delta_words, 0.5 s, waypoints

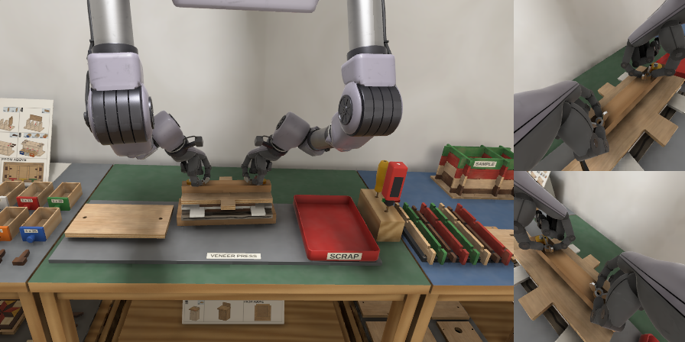R 7 501 953, -21 96 -18, -43 7 90, 8, tips 15 30 108, 22 60 110, 5 45 63, -12 43 56, -28 40 51. L -134 502 933, 24 96 -13, -21 -7 -97, 8, tips 15 -29 107, 22 -59 109, 5 -45 63, -12 -43 56, -28 -40 51. Base. Camera 1467, 2 44 90, 100 -5 0

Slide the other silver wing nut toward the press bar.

R right 0 tipaway 0 open 7t500497500i501508500m500498509r500498510l500498508 L up 1 away 1 open 8t500504500i501491500m500501510r500503510l500502508 B500500500
